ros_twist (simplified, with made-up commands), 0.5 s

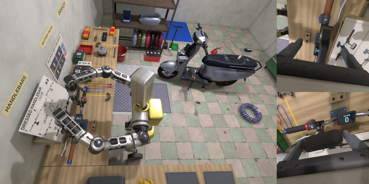R 553 -125 337, 0 1 -100, 0 100 1, 110. L 554 120 338, 0 0 -100, 100 0 0, 110. Base. Camera 192 470 1353, -12 -54 -83, -99 3 12

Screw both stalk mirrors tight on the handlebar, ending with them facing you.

right_twist: {linear: {x: 0.000, y: 0.000, z: 0.000}, angular: {x: 0.00, y: 0.00, z: 0.01}}
right_gripper: {position: 0.060}
left_twist: {linear: {x: 0.000, y: 0.000, z: 0.000}, angular: {x: 0.00, y: 0.00, z: 0.00}}
left_gripper: {position: 0.068}
cmd_vel: {linear: {x: 0.000, y: 0.000}, angular: {z: 0.000}}
